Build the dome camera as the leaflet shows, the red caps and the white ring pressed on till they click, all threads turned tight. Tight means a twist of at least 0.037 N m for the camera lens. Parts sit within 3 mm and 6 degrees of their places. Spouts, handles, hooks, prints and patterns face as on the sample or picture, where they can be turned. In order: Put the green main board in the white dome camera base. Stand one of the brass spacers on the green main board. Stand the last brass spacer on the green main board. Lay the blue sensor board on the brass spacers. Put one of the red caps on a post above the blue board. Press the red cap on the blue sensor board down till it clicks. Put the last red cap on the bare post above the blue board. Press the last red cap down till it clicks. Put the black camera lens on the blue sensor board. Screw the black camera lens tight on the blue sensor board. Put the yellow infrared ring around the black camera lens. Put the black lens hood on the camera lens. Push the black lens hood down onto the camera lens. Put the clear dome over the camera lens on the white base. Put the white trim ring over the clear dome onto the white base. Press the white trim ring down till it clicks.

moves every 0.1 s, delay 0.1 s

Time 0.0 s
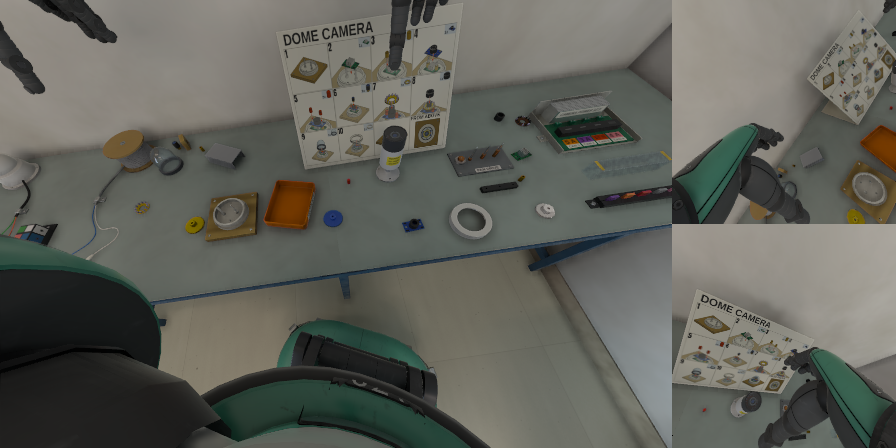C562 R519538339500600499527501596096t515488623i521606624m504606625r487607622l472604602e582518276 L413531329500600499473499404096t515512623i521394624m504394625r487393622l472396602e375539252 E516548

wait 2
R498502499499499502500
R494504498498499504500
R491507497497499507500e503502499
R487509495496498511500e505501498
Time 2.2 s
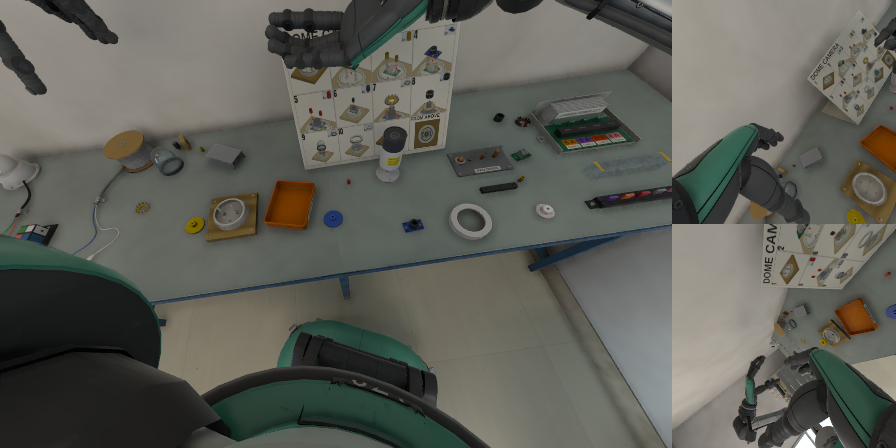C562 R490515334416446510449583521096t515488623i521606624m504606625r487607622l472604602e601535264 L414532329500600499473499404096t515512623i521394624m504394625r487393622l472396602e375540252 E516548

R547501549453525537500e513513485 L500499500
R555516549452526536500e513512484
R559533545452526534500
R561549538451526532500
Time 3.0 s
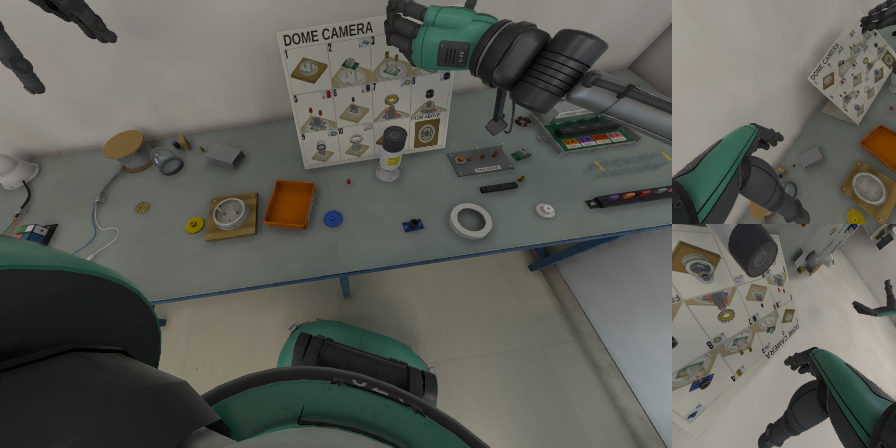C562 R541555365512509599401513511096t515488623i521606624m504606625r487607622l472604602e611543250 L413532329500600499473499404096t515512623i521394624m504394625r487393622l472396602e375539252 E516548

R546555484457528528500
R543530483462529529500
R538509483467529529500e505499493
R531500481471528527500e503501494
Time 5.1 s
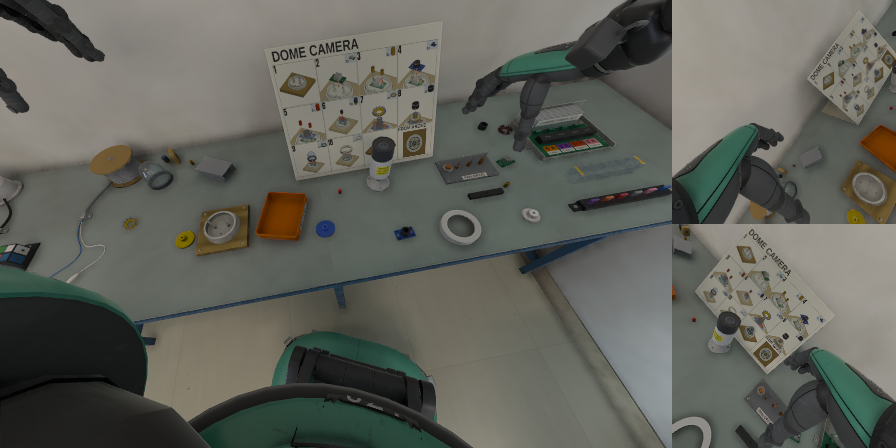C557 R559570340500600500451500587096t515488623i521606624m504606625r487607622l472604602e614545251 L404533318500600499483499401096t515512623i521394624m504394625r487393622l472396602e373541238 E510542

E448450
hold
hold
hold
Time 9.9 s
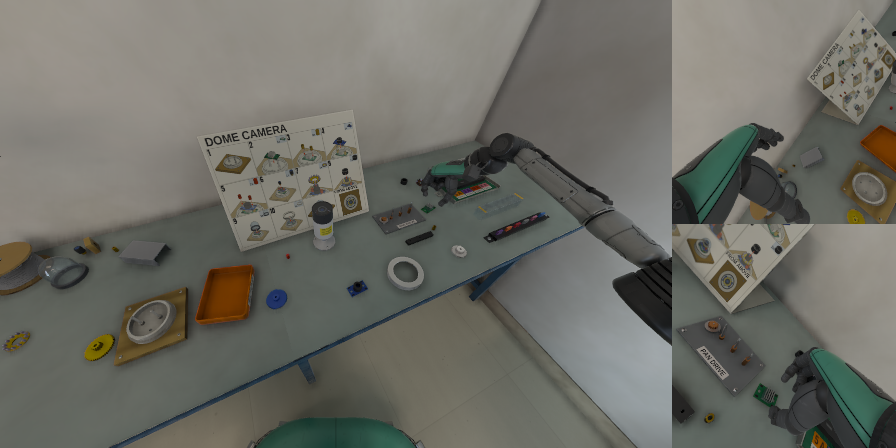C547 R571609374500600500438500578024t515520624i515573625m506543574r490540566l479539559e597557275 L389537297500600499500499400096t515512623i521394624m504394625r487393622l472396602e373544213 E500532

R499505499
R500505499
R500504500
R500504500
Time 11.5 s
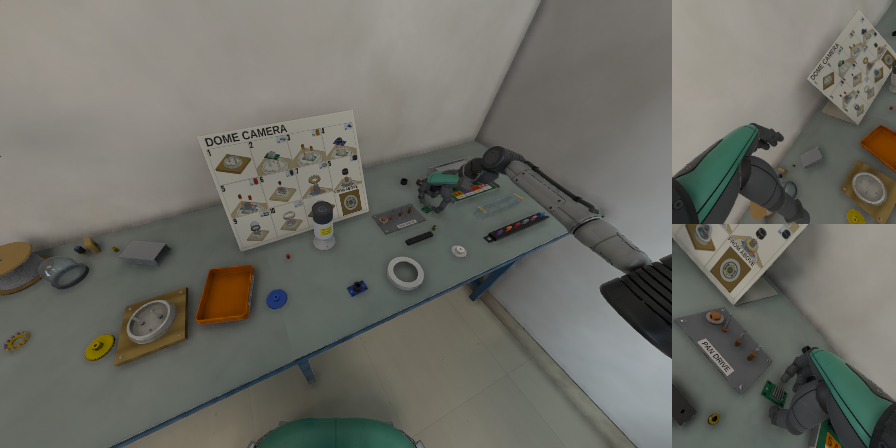C547 R571615375500600500438500579023t515520624i515573625m506543574r490540566l479539559e596559275 L390537297500600499500499400096t515512623i521394624m504394625r487393622l472396602e373544213 E500532

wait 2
Rt501501500
hold
R500499499t500505500i500496500
R500498497
R500498497t500504500i500496500
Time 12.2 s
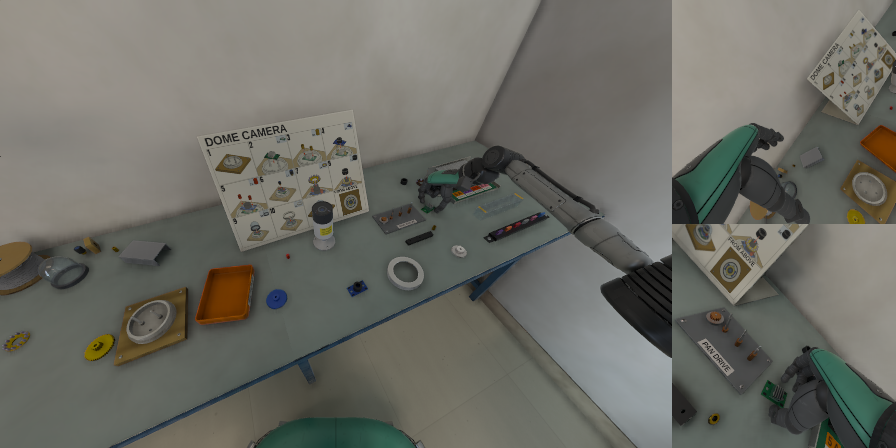C547 R571615374500600500438500579019t515524624i515571625m506543574r490540566l479539559e596559274 L389537297500600499500499400096t515512623i521394624m504394625r487393622l472396602e373544213 E500532

Rt500504500i500496500
R500499500501500500500i500496500
Rt500504500i500496500
Rt500504500i500496500
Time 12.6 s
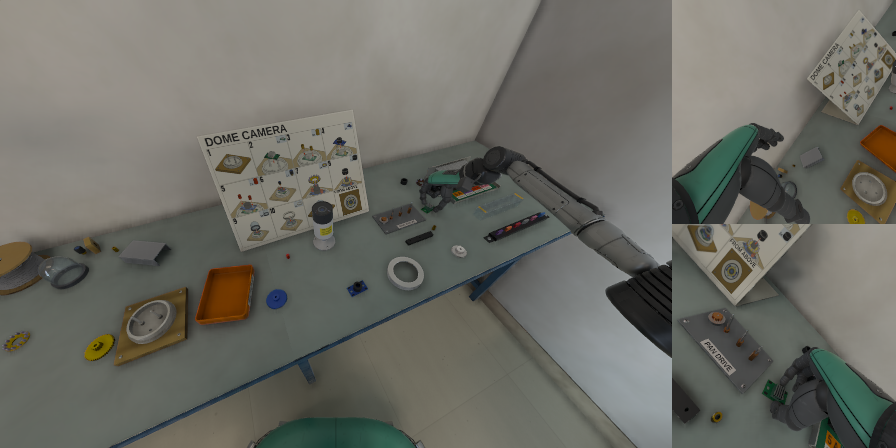C547 R571614374500600501438500579013t515527624i515567625m506543574r490540566l479539559e597560274 L389537297500600499500499400096t515512623i521394624m504394625r487393622l472396602e373544213 E500532

Rt500504500i500496500
Rt500504500i500496500
Rt500504500i500496500
Rt500504500i500495500
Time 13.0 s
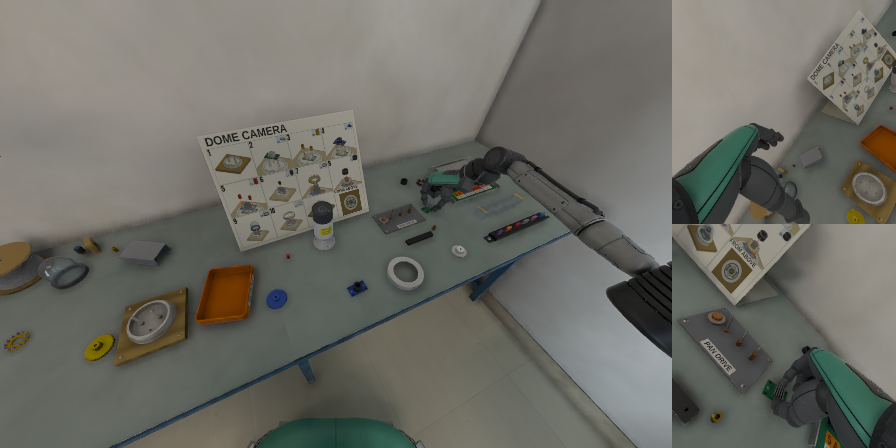C547 R571614374500600501438500579006t515532624i515563626m506543574r490540566l479539559e597560274 L389537297500600499500499400096t515512623i521394624m504394625r487393622l472396602e373544213 E500532

Rt500501499i500498499
Rt500505498i501495498m500500498r500500498l500501498
Rm500500497r500500497l500500497
R499499500499500500500t501506499i501495499
Rm500500497r500500497l500500498
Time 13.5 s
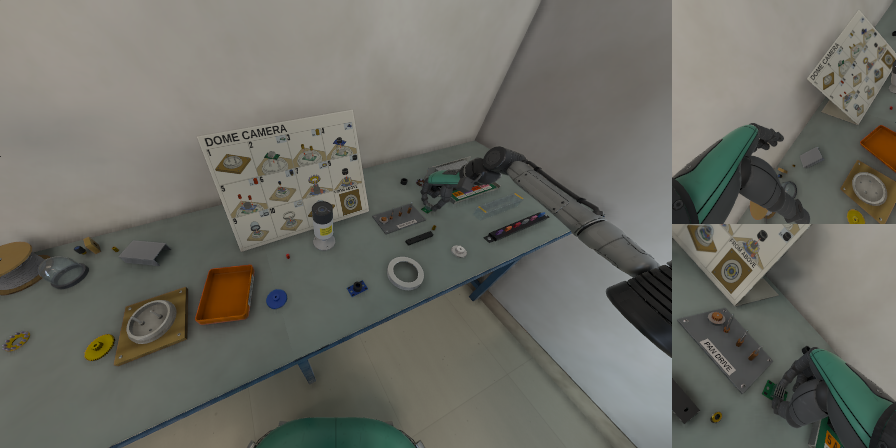C547 R571614374500600500438500579005t515532624i516562625m506544572r490540564l479539557e597559274 L389537297500600499500499400096t515512623i521394624m504394625r487393622l472396602e373544213 E500532

Rm500500497r500500497l500501498
Rt500505499m500500497
hold
Rm500500497r500501498l500501498
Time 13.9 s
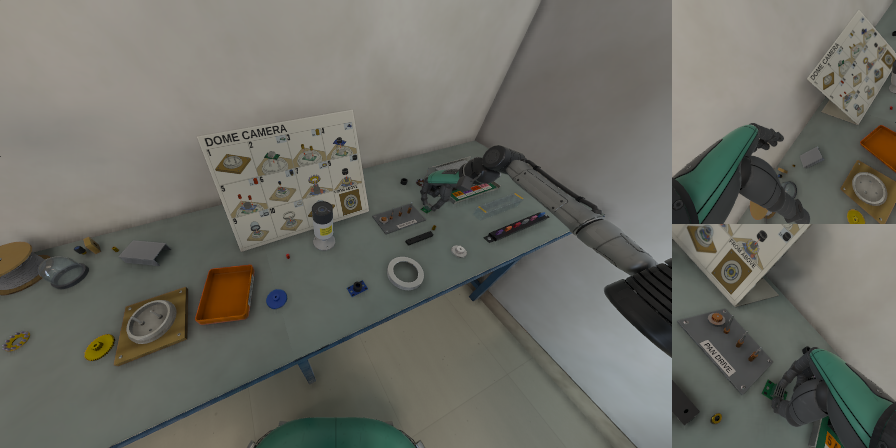C547 R570614374500600500438500579005t515532624i516562625m506544569r490540561l479540555e597559274 L389537297500600499500499400096t515512623i521394624m504394625r487393622l472396602e373544213 E500532

hold
L500500500
L501502502500499499500
L501503503500499498500e500504502
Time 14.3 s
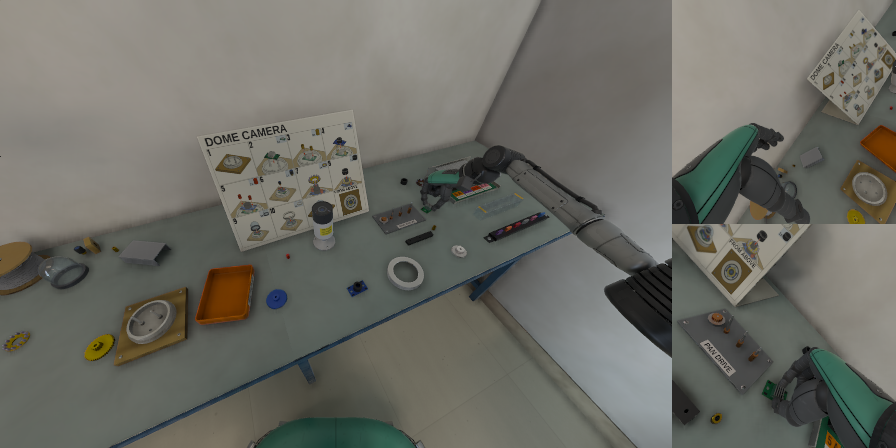C547 R570614374500600500438500579005t515532624i516562625m506544566r490541559l478541553e597559274 L390537297500600499501499400096t515512623i521394624m504394625r487393622l472396602e373544213 E500532

L502504504500499497500e501506505
L503506506500499497500e501507505
R500499500 L504506507500499496500e501506506
L505509508499499495500e501509508
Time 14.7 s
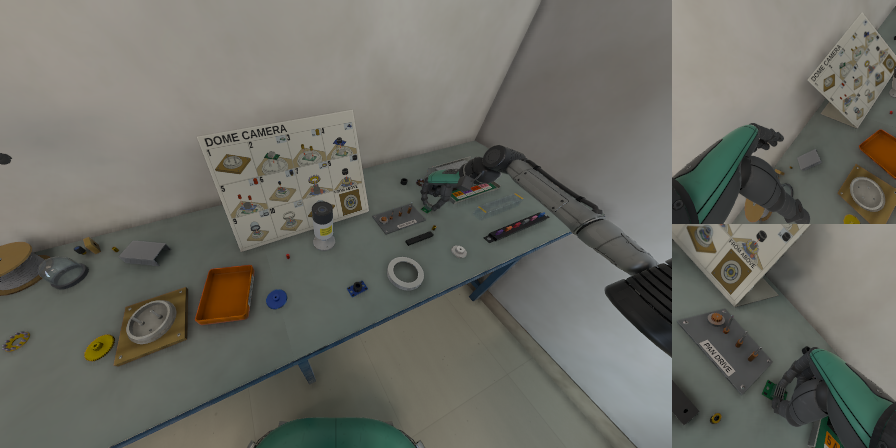C547 R570614374500600500438500579005t515532624i516562625m506544566r490541559l478541553e597560274 L391539299504600499502499400096t515512623i521394624m504394625r487393622l472396602e373547215 E500532

L507508511500499495500e502509510
L509508512500499495500e502508511
L511508513500499495500e503509514
L514509515499499495500e503510516
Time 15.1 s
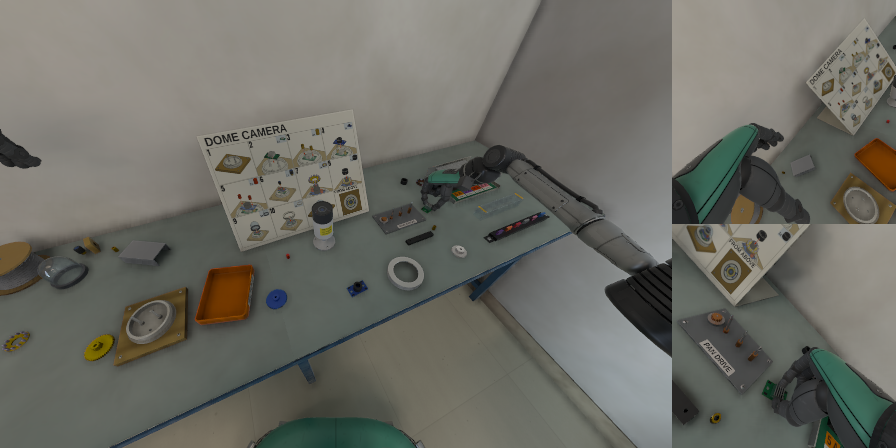C547 R571614374500600500438500579005t515532624i516562625m506544566r490541559l478541553e597559274 L394542304512599498504498400096t515512623i521394624m504394625r487393622l472396602e374551220 E500532

L516508517499499495500e503508518
L519508518499500496500e503507518
L522506519500501496500e504506521
L524504519500501497500e505505522
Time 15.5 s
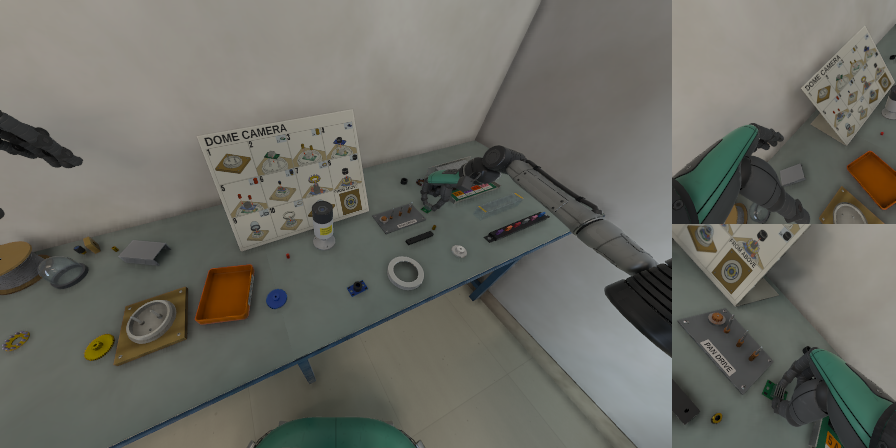C547 R570614374500600500438500579005t515532624i516562625m506544566r490541559l478541553e597559274 L402546311518598497504496400096t515512623i521394624m504394625r487393622l472396602e375553228 E500532

L526504519500501498500e506503523
L527502519500502498500e506500524
Rt501506499r500501500 L529500518500502499500e506498525
L529499518500502500500
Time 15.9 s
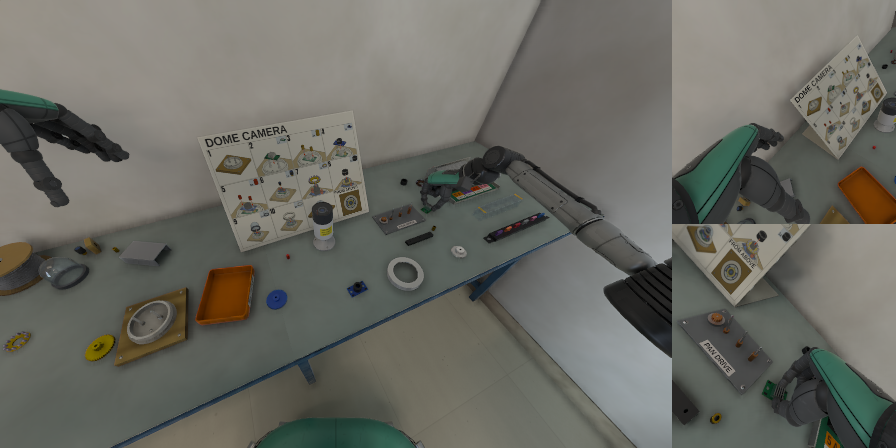C547 R570614374500600500438500579005t515532624i516562625m506544566r490541559l478541553e597560274 L413548320521598496502495400096t515512623i521394624m504394625r487393622l472396602e378553239 E500532

L529497517500502502500e506493524
L528497515501501503500e506490522
L527496513501501503500e505488520
L525496512501501503500e505486518
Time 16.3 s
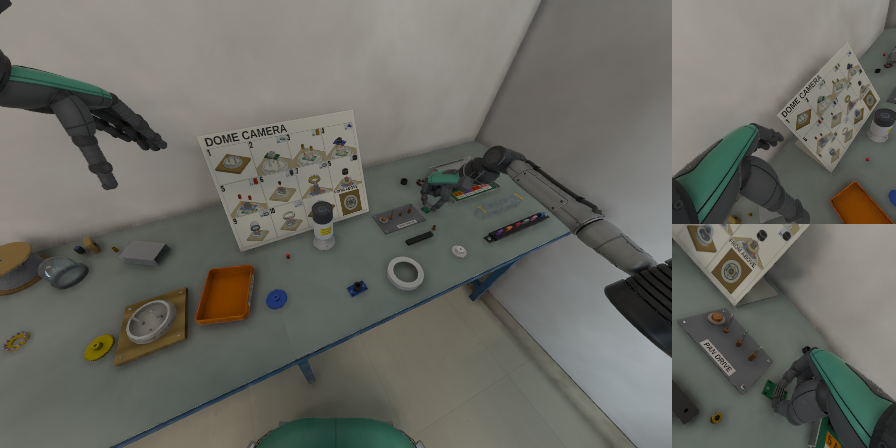C547 R571614374500600500438500579005t515533625i516562625m506544566r490542559l478541553e597560274 L425547327518598495500495400096t515512623i521394624m504394625r487393622l472396602e380549249 E500532

L523496511501501504500e505486517
L520495510502500505500e505485515
L517495508502500505500e504485512
L514495507502500505500e504485510
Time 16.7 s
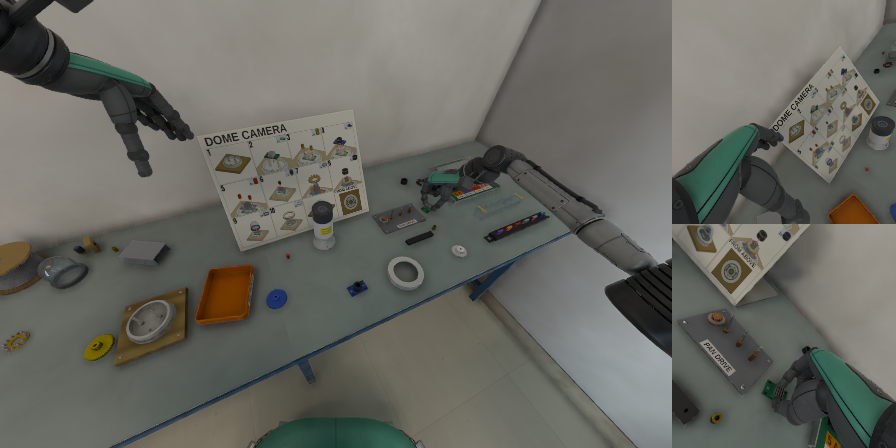C547 R570614374500600500438500579005t515533625i516562625m506544566r490542559l478541553e597559274 L434545332511599496499497400096t515512623i521394624m504394625r487393622l472396602e382542256 E500532

L512496506501499505500e503486509
L510497505501499504500e503487508
L507497504501499504500e502489505
L505496503502499503500e502490504
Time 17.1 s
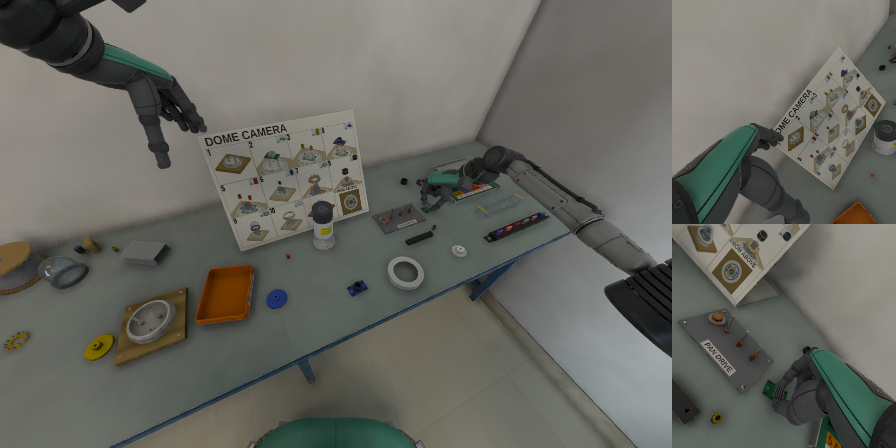C547 R570614374500600500438500579005t515533625i516562625m506544566r490542559l478541553e597559274 L439543334504600498500498400096t515512623i521394624m504394625r487393622l472396602e384537259 E500532

L504497502501499502500e501492502
L503499501501500502500e501495502
hold
hold
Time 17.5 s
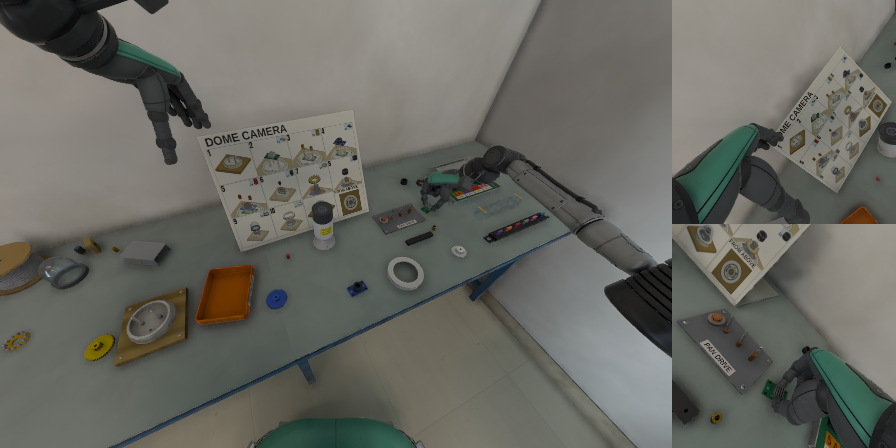C547 R570614374500600500438500579005t515533625i516562625m506544566r490542559l478541553e597560274 L440543335500600500501500400096t515512623i521394624m504394625r487393622l472396602e384535260 E500532

L500498500
hold
hold
R500491499500501500500
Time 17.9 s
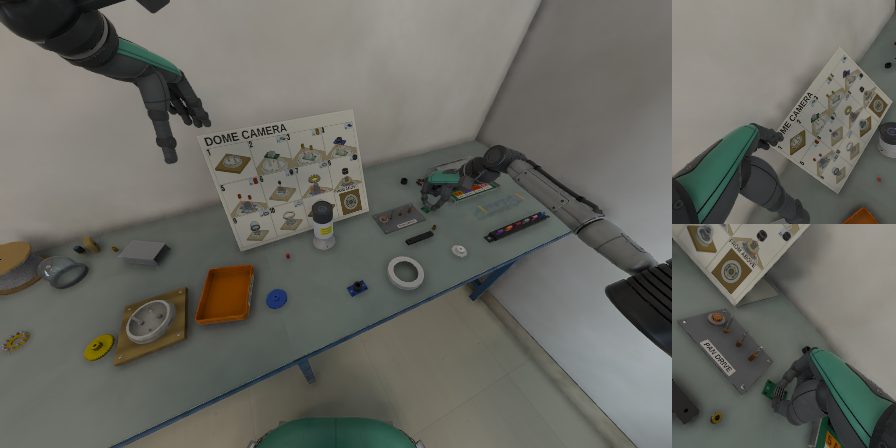C547 R571614374500600500438500579005t515533625i516562625m506544566r490542559l478541553e597559274 L440542335500600500501500400096t515512623i521394624m504394625r487393622l472396602e384534260 E500532

R497481499500502500500 L500500500
R487472497500504500500
R475468494500507500500
R466468492500509500500
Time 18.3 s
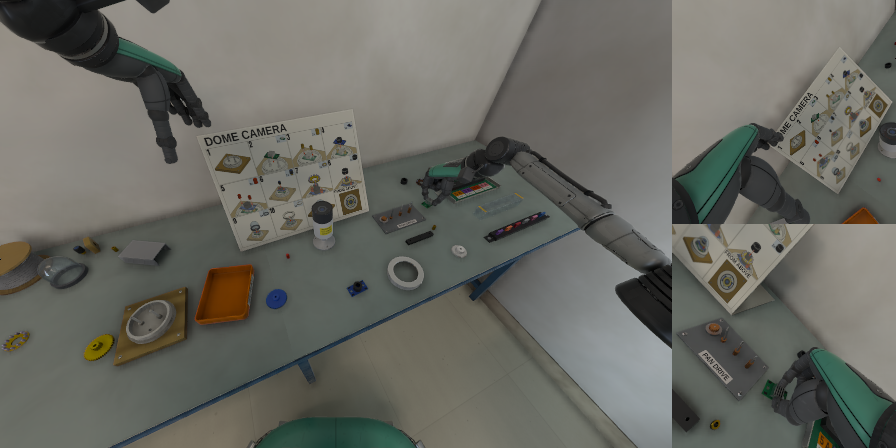C547 R567605373500600500442500582005t515533625i516562625m506544566r490542559l478541553e600557273 L440542335500600500501500400096t515512623i521394624m504394625r487393622l472396602e384534260 E500532

R460471490500511500500
R456474490500513500500
R455475490499514500500
R455475490499514501500e489492511
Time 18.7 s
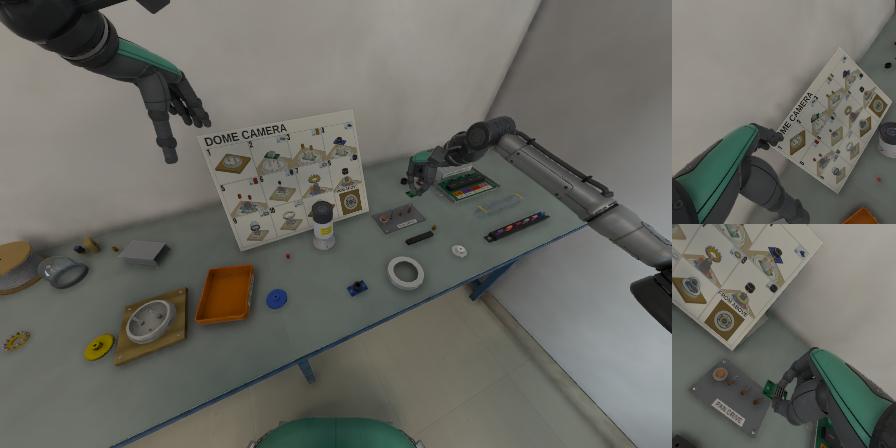C547 R549593369501600500457500590005t515533625i516562625m506544566r490542559l478541553e599555274 L440542335500600500501500400096t515512623i521394624m504394625r487393622l472396602e384534260 E500532

R455475489500514501500
R456475490500514500500
R455476490500514500500
R455476490500513500500
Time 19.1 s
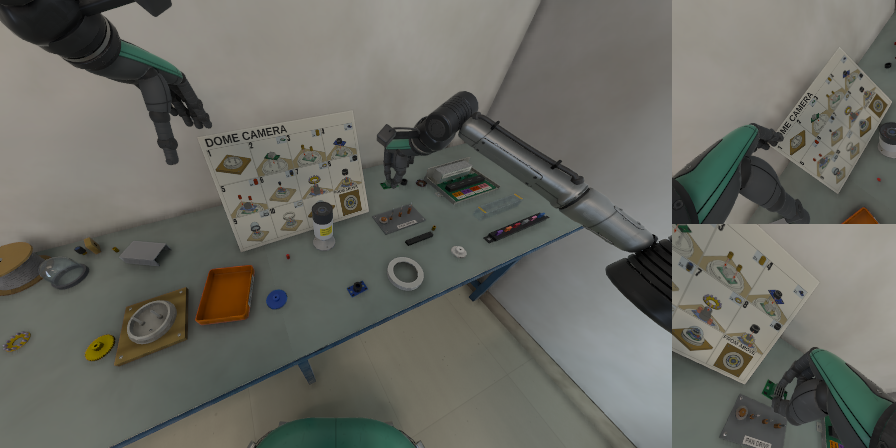C547 R530583365500600500477500597005t515533625i516562625m506544566r490542559l478541553e591552281 L440543336500600500501500400096t515512623i521394624m504394625r487393622l472396602e384535261 E500532

R456475490500513500500
R458476490499511500500
R461479491499509500500e470487515
R471485493500506500500
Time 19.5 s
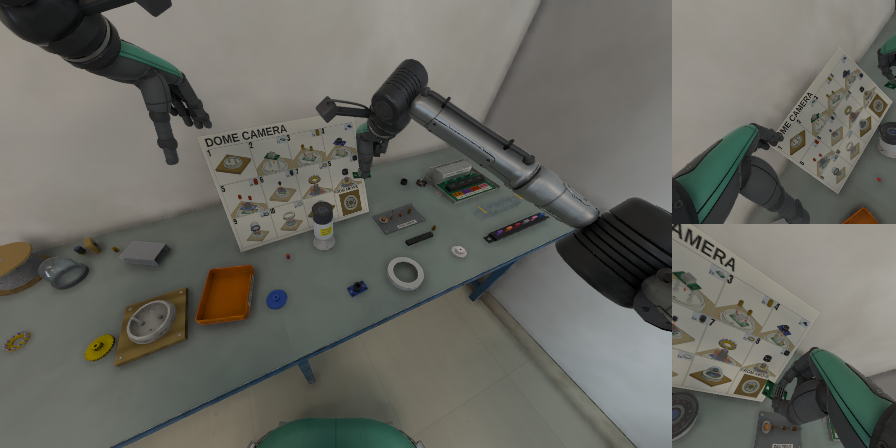C547 R512573360500600499494501600005t515533625i516562625m506544566r490542559l478541553e577548288 L440543336500600500501500400096t515512623i521394624m504394625r487393622l472396602e384535260 E500532

R481489495500503500500
R491494498
hold
hold
